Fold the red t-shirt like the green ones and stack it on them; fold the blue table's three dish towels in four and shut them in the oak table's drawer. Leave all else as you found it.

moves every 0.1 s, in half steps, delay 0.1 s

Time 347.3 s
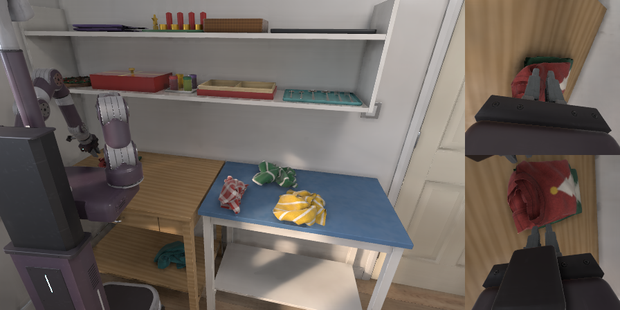C525 R340656579477586545525461588014e378562504 L306656586501587550521451585016e305542529

hold
hold
hold
R526488500495500497510 L485486509496500501509
R551476499493500493521 L471476519490498502519
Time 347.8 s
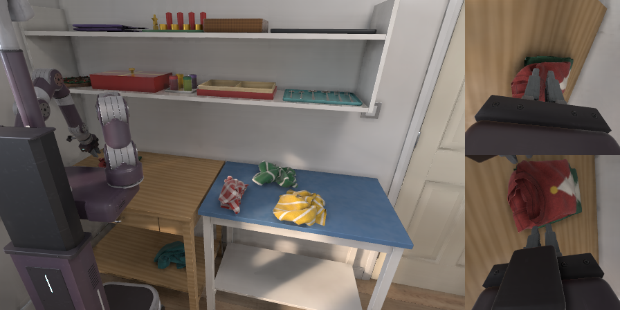C525 R341656578477586545525461588014e378562504 L306656586501587550521451585016e305542529

R553476499493500493500 L470476517490498502500
R542480499495502493500 L474480513492498503500
R536482498495502493500 L474482513495500505500
R540480499495500493510 L478480514494500501510
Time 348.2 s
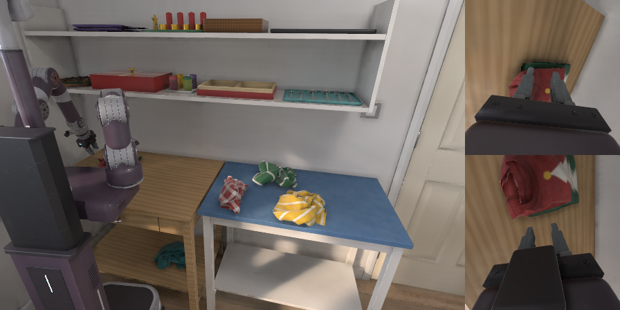C525 R349652579481589541524464590035e382558503 L301652589500589545520456587035e302541528

R551478499493500493500 L473476519492500499500
R561474500492502491510 L465474520490500500511
R563472499492502491500 L461472521489500504500
R565470499490502490510 L461470519489500506510
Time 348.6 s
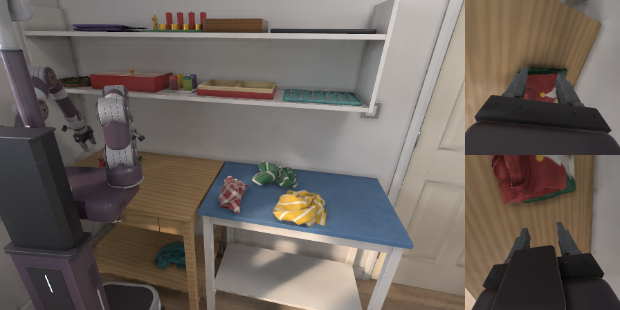C525 R361647579487592537522467592055e386554503 L295647594499592539520462590056e299540528

R565470499490502490500 L463472519489498504500
R555474499492502491500 L467474518490498504500
R530486499 L483486509
hold
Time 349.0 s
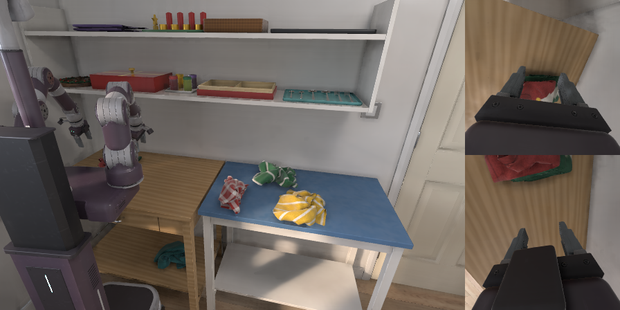C525 R372642579492595531521471593065e390551502 L287642598496595532521470593066e296541529

hold
hold
R481506505498500500487
R460514513494500501474
